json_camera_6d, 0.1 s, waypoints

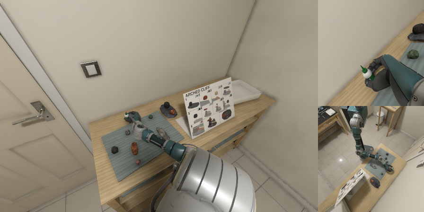R -225 76 861, -82 2 57, 45 -60 66, 25, tips 15 27 124, 23 66 126, 6 66 125, -10 43 56, -22 42 51. Base. Head -57 41. Camera 672, 0 -75 -66
{"arm": {"position": [-0.225, 0.076, 0.861], "rotation": [-0.354, -0.802, -0.481, 0.453, -0.597, 0.662], "gripper": 0.025, "thumb": [0.015, 0.027, 0.124], "index": [0.023, 0.066, 0.126], "middle": [0.006, 0.066, 0.125], "ring": [-0.010, 0.043, 0.056], "little": [-0.022, 0.042, 0.051]}, "base": [0.000, 0.000, 0.000], "head": [-1.000, 0.720]}

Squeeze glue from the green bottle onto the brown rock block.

{"arm": {"position": [-0.224, 0.080, 0.864], "rotation": [-0.345, -0.801, -0.488, 0.453, -0.598, 0.661], "gripper": 0.010, "thumb": [0.016, 0.045, 0.119], "index": [0.023, 0.057, 0.123], "middle": [0.006, 0.057, 0.122], "ring": [-0.011, 0.043, 0.055], "little": [-0.021, 0.041, 0.052]}, "base": [0.000, 0.000, 0.001], "head": [-0.998, 0.720]}
